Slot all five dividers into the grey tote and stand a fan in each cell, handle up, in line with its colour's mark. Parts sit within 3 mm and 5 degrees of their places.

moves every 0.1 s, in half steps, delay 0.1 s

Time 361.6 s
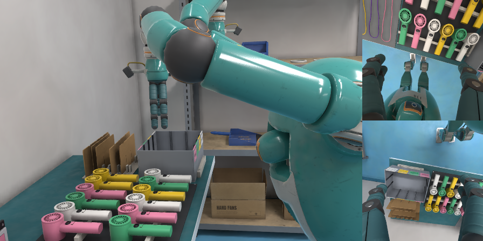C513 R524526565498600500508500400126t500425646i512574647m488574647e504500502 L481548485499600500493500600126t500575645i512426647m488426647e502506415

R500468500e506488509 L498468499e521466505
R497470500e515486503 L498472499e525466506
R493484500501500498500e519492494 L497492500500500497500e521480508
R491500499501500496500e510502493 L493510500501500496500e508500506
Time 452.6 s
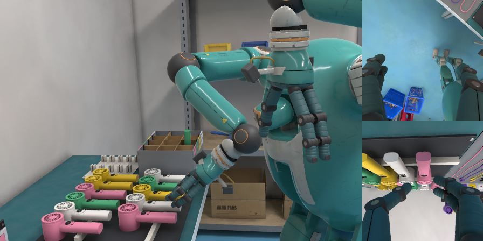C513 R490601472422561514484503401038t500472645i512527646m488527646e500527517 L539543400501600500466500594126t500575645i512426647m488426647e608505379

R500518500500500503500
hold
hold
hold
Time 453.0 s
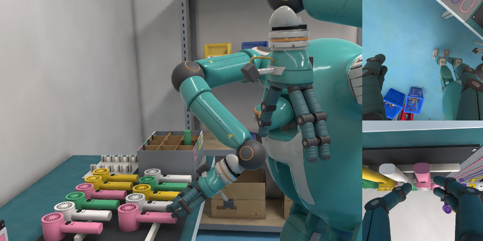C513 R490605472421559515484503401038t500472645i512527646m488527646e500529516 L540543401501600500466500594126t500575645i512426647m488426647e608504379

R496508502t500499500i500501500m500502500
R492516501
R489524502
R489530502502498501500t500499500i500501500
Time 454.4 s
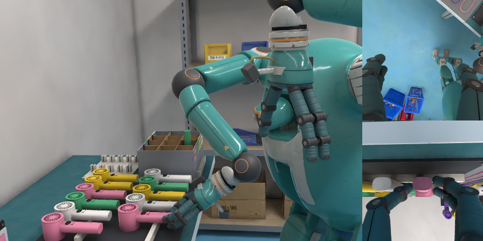C513 R487613473420558514485503401026t500478646i512522647m488522646e500534516 L540543401501600500466500594126t500575645i512426647m488426647e608504379

Rt500505498i500496498m500498499
Rt500517492i500486494m500491496
R500498500t500528485i500478490m500482492
R500488500t500531483i500474489m500479491
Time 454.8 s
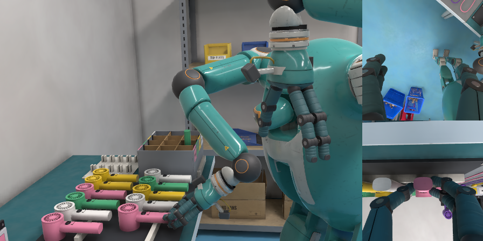C513 R487612473420559514485503401022t500481645i512522647m488518645e500534516 L539544401501600500466500594126t500575645i512426647m488426647e608505379

R500470500500500497500t500528486m500481493
R500440500497500488500t500521491i500478492m500486495e480446520
R497414500495500479500t500520491e473424537
R497398500494500471500t500521491m500486495
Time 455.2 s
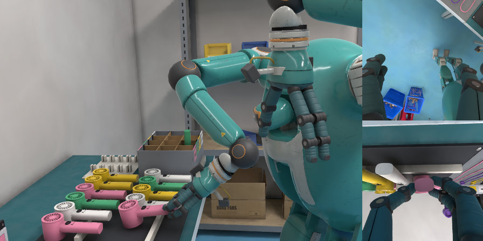C513 R487603473424564513485502401021t500482644i512522647m488518645e498528518 L539544400501600500466500594126t500575645i512426647m488426647e608505379

R499392502495500466500t500525488i500475490m500483493
R498390506494500464500t500527486i500473488m500481492
R497392515493500465500t500529485i500471488m500480491
R499404536493500465500
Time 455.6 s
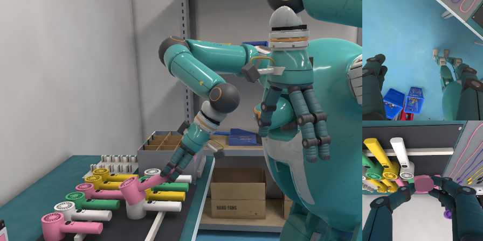C513 R487577475446584508486501401021t500482644i512522647m488518646e490509537 L539544400501600500466500594126t500575645i512426647m488426647e608504379

R503418561495500466500e480456599
R503432581495500469500e485464610
R505446592495500472500
R506454598495500472500
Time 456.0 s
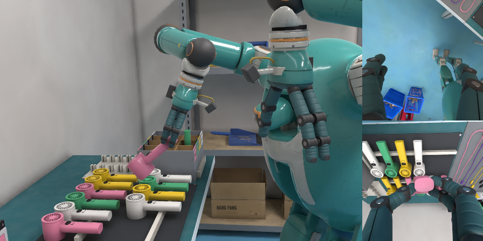C513 R488561491467594504488500401020t500482644i512522647m488518646e486501561 L539543401500600500466500594126t500575645i512426647m488426647e608505379

R506458601495500472500
R506460601495500472500
R506464601497500470500
R505470602496500468500
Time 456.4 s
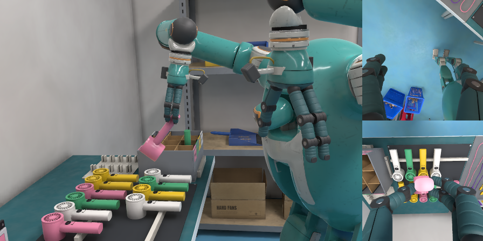C513 R490552513488599500488498401020t500482644i512522647m488518646e490501588 L539543401500600500466500594126t500575645i512426647m488426647e608505379

R506474605496500465500
R504480607494500464500e550508602
R506486605494500464500e555506594
R507490603495500462500
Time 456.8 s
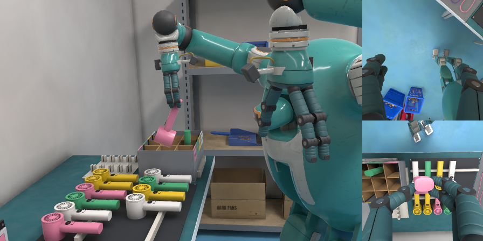C513 R492547537515599495488496401020t500482644i512522647m488518646e500503612 L539544401501600500466500594126t500575645i512426647m488426647e608505379

R505492602495498462500
R504492597495498466500
R504494587495500469500
R504496562498500476500
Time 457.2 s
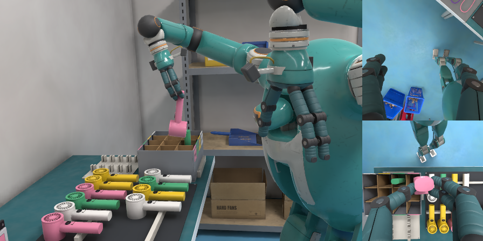C513 R493545558541591490488495401020t500482644i512522647m488518646e511505625 L539543401500600500466500594126t500575645i512426647m488426647e608505379

R503498537499498484500
R501498516t500528486i500471487
hold
hold
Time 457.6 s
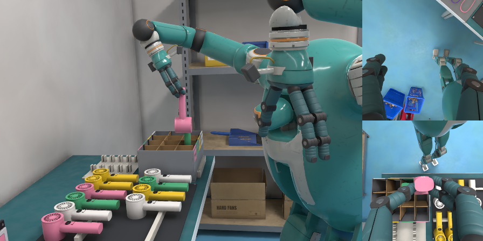C513 R494545563547588490488495401020t500482644i512522647m488518646e513506627 L539544400501600500466500594126t500575645i512426647m488426647e608505379

R500514500501502498500t500526488i500474489m500482493
R499528502501504498500t500521491i500478491m500485494
R496540502501504498500t500518493i500480492m500488495
R498546503502504497500t500515494i500482493m500490496
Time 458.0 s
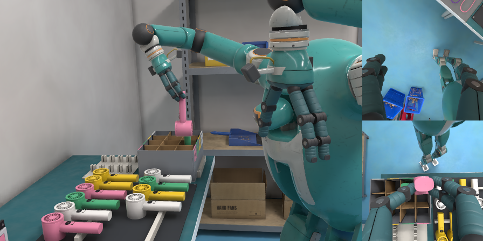C513 R493550563548587490486496401021t500481644i512522647m488518646e513507627 L539544401501600500466500594126t500575645i512426647m488426647e608505379

R499546502502504497500t500514495i500483494m500491497
R500538500t500513495m500493497
R500530500t500512496m500494498
R500522500i500484494
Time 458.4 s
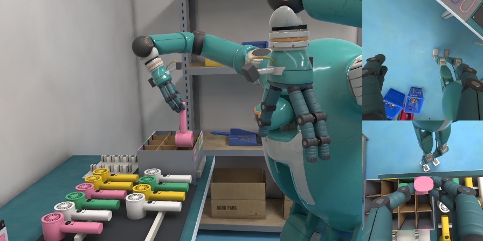C513 R493558563549587490484497401021t500481645i512522647m488518645e513509627 L539544401501600500466500594126t500575645i512426647m488426647e608505379

R500512500t500512496
Rt500512496m500495498
Ri500485495m500495499
hold
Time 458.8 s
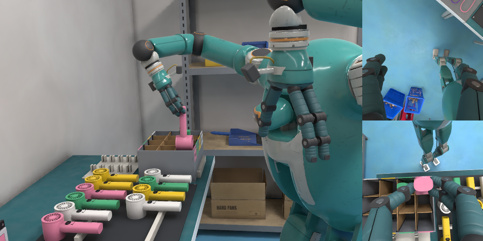C513 R493561563549587490484497401022t500480645i512521647m488517645e513509628 L539543401501600500466500594126t500575645i512426647m488426647e608505379

R500500500498502499500t500511496m500496499
R500510500
R500520500498504499500
R500522500i500486495
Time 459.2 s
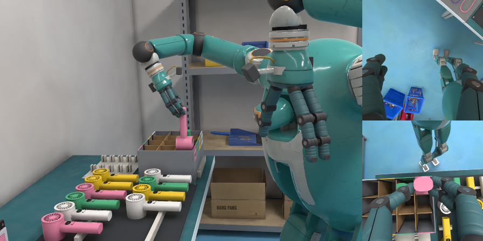C513 R493563563549586488482496402022t500480645i512521647m488517646e513510628 L539544401501600500466500594126t500575645i512426647m488426647e608505379

R499526502
R499538502
R498552499498498499500
R497558500e492510497
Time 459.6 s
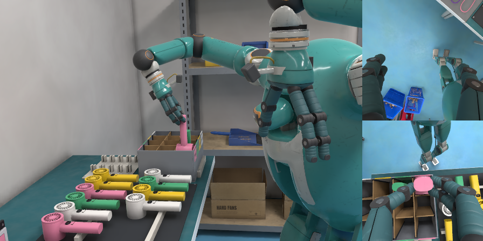C513 R493570563549586487482496402022t500480645i512521647m488517646e513511628 L540543401501600500466500594126t500575645i512426647m488426647e608505379

R497556500
R497548500500500500500
R500544500
R500528500
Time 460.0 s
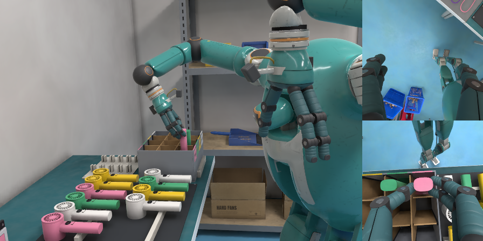C513 R492582563550585487483496402022t500480645i512521647m488517646e510514627 L540544401501600500466500594126t500575645i512426647m488426647e608505379

R500516500
hold
hold
R500500500
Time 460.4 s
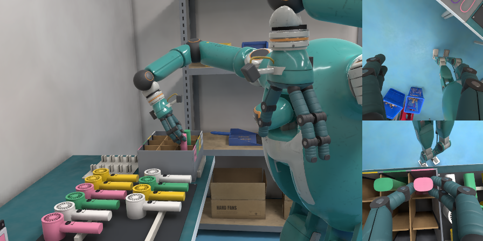C513 R492585563550586487483496402022t500480645i512521647m488517646e510516627 L539544401501600500466500594126t500575645i512426647m488426647e608505379

hold
Rt500508497i500489496m500497499
R500502500t500503499i500496499m500499500
Rt500499500i500501500m500501500
R500502500t500498500i500502500m500503500
Rt500497500i500503500m500504500
Rt500496500i500504500m500505500
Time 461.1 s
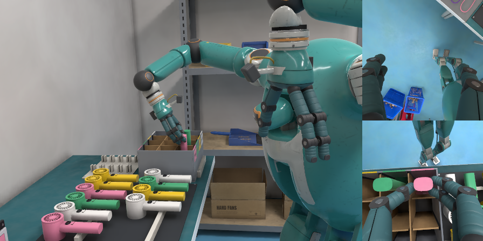C513 R492586563550586487483495402026t500478645i512523647m488519646e510516627 L539543401501600500466500594126t500575645i512426647m488426647e608505379

R500498500t500494500i500505500m500507501
R500492500i500502500
R500482500i500501500
R500468500m500502500
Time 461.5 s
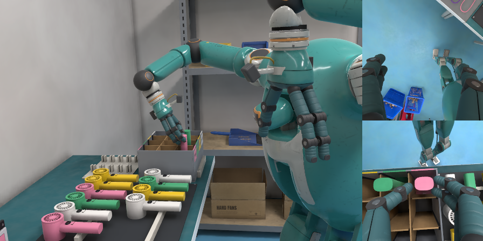C513 R492584563550586487483495402037t500472645i512527647m488525646e510515627 L539544401501600500466500594126t500575645i512426647m488426647e608505379

R501454496m500502500
R499440474503500510500
R499436450506500519500
R501452430506500526500
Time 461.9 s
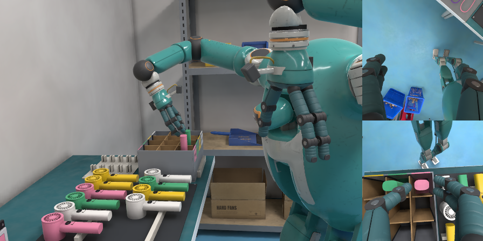C513 R492573559545588489483496402038t500472645i512527647m488527646e510512626 L539543401501600500466500594126t500575645i512426647m488426647e608505379

R502470418507500532500e469484465
R501478410506500536500
R501480410508500537500
R501480410509500536500
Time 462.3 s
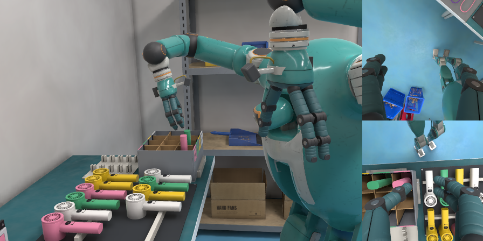C513 R492567541522597493484497401038t500472645i512527647m488527646e501509615 L540543401501600500466500594126t500575645i512426647m488426647e608505379

R503478411507500535500
R502480412506500536500e457474410
R502480412506500536500
R502482412506500536500
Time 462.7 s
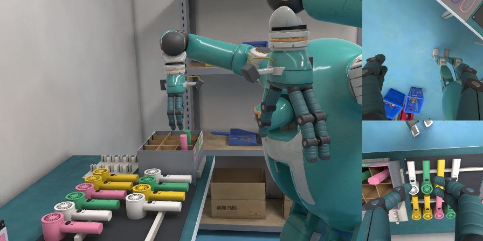C513 R492562522494600499484498401038t500472645i512527647m488527646e490504595 L539544401501600500466500594126t500575645i512426647m488426647e608505379

R502490415507500535500
R503504424509500536500
R502520432508500537500
R503538441506500536500
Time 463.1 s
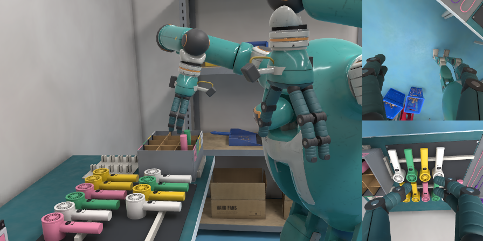C513 R493562504467594505485500401038t500472645i512527647m488527646e486501569 L539544401501600500466500594126t500575645i512426647m488426647e608505379

R503554451507500535500
R501574461509498536500e504526399
R502590470507498535500e515524397
R505598476505500534500e520532396
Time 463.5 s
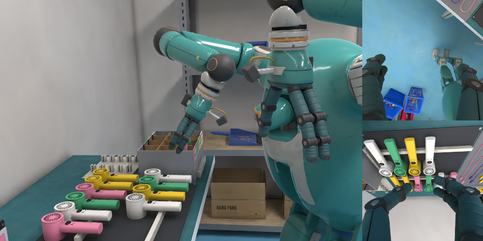C513 R493575494443582510485502401038t500472645i512527647m488527646e488506546 L539544401501600500466500594126t500575645i512426647m488426647e608505379

R504602481505500534500e530538393
R503600485506498529500e535548400
R501584486506498526500e534552419
R501564491504500518500e532542439
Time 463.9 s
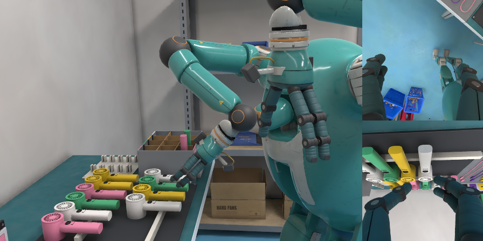C513 R493594490427567513484502401038t500472645i512527647m488527646e493513528 L540543400501600500466500594126t500575645i512426647m488426647e608505379

R501538496502500511500e528516458
R500516497e516500477
hold
hold
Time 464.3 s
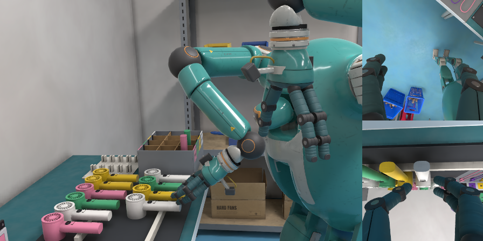C513 R493604489420559515484503401038t500472645i512527647m488527646e499519518 L540544401501600500466500594126t500575645i512426647m488426647e608505379

hold
R497506500t500499500i500501500m500501500
R493516503
R489526502
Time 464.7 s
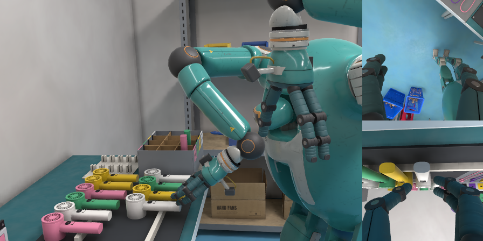C513 R492605489421559515484503401039t500471645i512528647m488528646e498520518 L540543401501600500466500594126t500575645i512426647m488426647e608505379

R489532502t500499500m500501500
R490528503
R494520501
R497512500
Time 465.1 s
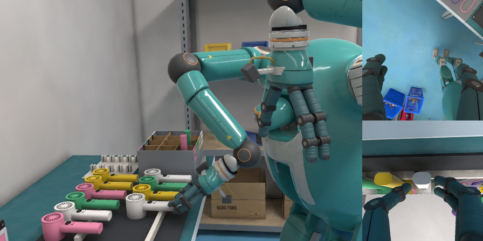C513 R490611489421559515484503401041t500470645i512528647m488528646e498524519 L539544401501600500466500594126t500575645i512426647m488426647e608505379

hold
hold
hold
Rt500508500i500491500m500492500
R500502500t500512500i500487500m500488500
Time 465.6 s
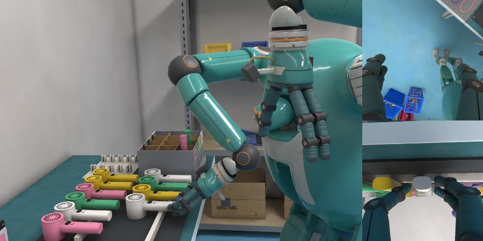C513 R490612489421559515484503401039t500471645i512527647m488528647e498525519 L539543401501600500466500594126t500575645i512426647m488426647e608505379

Rt500512500i500487500m500488500
Rt500503499i500497499m500498499
Rt500513494i500489495m500492496
R498498499t500525488i500480491m500485493
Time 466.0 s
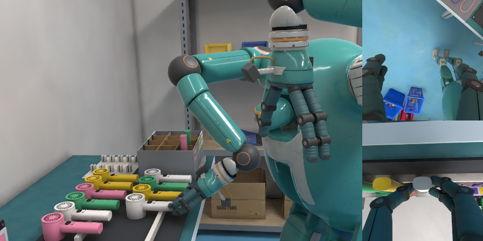C513 R490612489421559515484503401025t500478646i512521648m488519646e498525519 L540543401501600500466500594126t500575645i512426647m488426647e608505379

R498486499t500530484i500474488m500479491
R500470500m500481492
R500444500499498492500t500529486i500472488m500479492
R499418502497500480500t500528486e479418549
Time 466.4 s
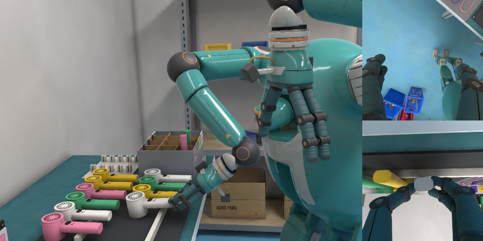C513 R490608489421560514484503401020t500481644i512521647m488517645e498522519 L539544400501600500466500594126t500575645i512426647m488426647e608505379

R497402500494500471500e479402571
R499396502495500466500
R498394506493500465500
R496396512493500465500
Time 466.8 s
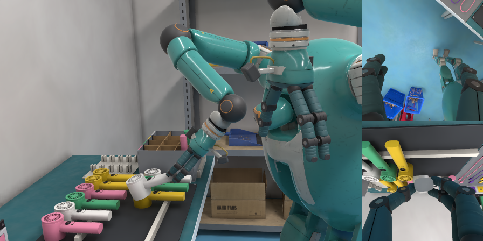C513 R490583490439579510486502401020t500481644i512521647m488517646e492499540 L540544400501600500466500594126t500575645i512426647m488426647e608505379

R496406536495500466500
R499422563495500469500
R498442585494500474500
R497460596495500476500e512482637
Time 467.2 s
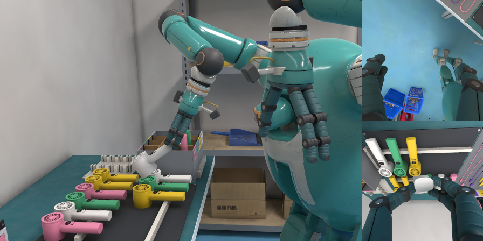C513 R490566502460591506487500401020t500481644i512521647m488517646e491490568 L539544400501600500466500594126t500575645i512426647m488426647e608505379

R499470600496500478500
R501468602498500479500
R500470603498500479500
R498470602497500480500
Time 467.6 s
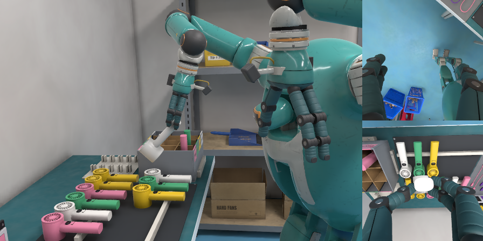C513 R490559524475597503487499401020t500481644i512521647m488517646e498490597 L539544401500600500466500594126t500575645i512426647m488426647e608505379

R498468602497500480500
R500468603498500479500
R498470602498500479500
R499470600496500478500t500527487i500471487m500479490
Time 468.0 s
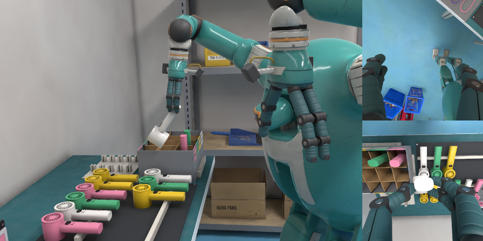C513 R489552547491600500488498401020t500481644i512521647m488517646e512495621 L540543401500600500466500594126t500575645i512426647m488426647e608505379

R499470600496500478500
R499470600497500480500
R501472602498500479500
R502474603496500478500
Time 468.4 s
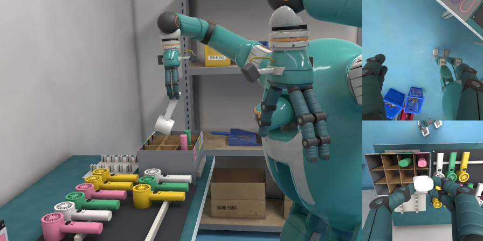C513 R490545570508600496487497401020t500481644i512521647m488517646e526501634 L540543401501600500466500594126t500575645i512426647m488426647e608505379

R508478602496498478500
R515486602498498476500
R522496600497500473500
R528506594497500470500
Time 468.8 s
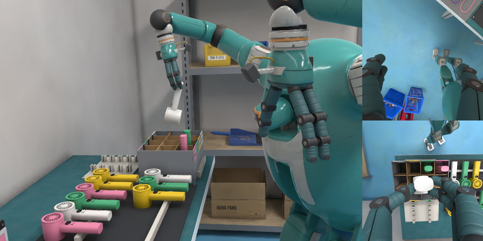C513 R493542592526596492487496401020t500481644i512521647m488517646e537504640 L540544401501600500466500594126t500575645i512426647m488426647e608505379

R529510573498498476500
R524510549497498483500
R521508540499500484500e520488502
R519508536499500487500e521476498
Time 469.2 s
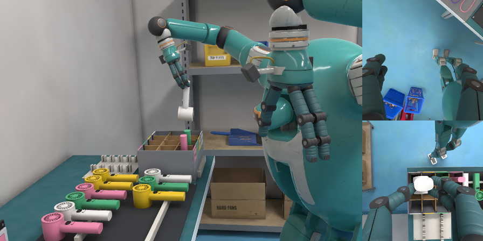C513 R499544606541591490487495401020t500481644i512521647m488517646e543504642 L539543401501600500466500594126t500575645i512426647m488426647e608505379

R517508532500500490500e517478497
R514506525500500490500e511486498
R507504515e504492498
hold
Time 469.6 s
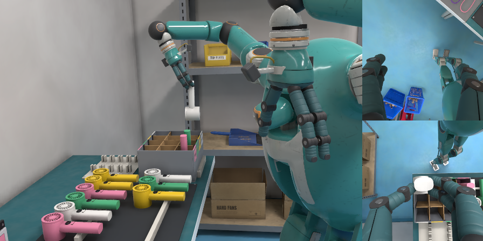C513 R502546611547588490487495401020t500481644i512521647m488517646e545501641 L540544401501600500466500594126t500575645i512426647m488426647e608504379

hold
hold
R498512499t500524490i500474489m500480491
R497526500500502500500t500519493i500478491m500484493
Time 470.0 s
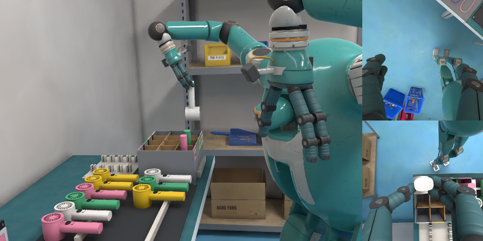C513 R501547611547588490487495401020t500481644i512521647m488517646e545501641 L540543401501600500466500594126t500575645i512426647m488426647e608504379

R496538499501504498500t500516494i500480492m500487494
R494544501501504498500t500515495i500482493m500489495
R497542500501504498500t500513496m500490496
R498534499t500512496i500484494m500492497
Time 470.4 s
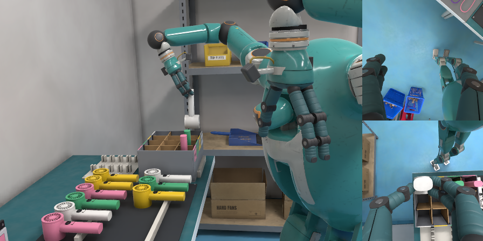C513 R500556611548587489484496401021t500480645i512520647m488516645e544501641 L539544401501600500466500594126t500575645i512426647m488426647e608504379

R500526500
R500520500t500512496i500486495m500493497
R500512500m500494497
Rt500511496
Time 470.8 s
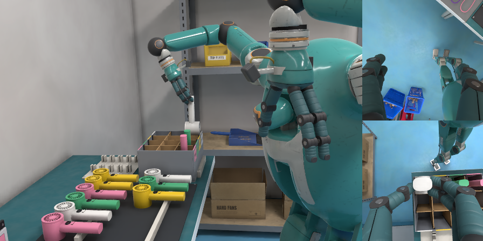C513 R500561611548587489484496401022t500479645i512520646m488516645e544501641 L539543401501600500466500594126t500575645i512426647m488426647e608504379

Rm500494498
hold
R500500500t500511497i500487496
R500510500501498498500
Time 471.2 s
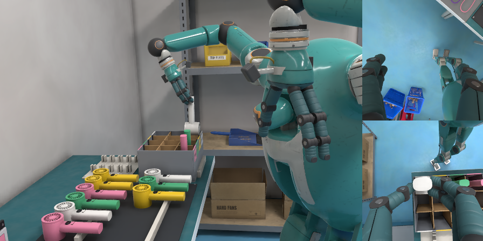C513 R500561611548587489484496401022t500479645i512520646m488516645e544501641 L540543401501600500466500594126t500575645i512426647m488426647e608504379

R500520500504498495500m500495498
R498524499
R497526500
R499538502
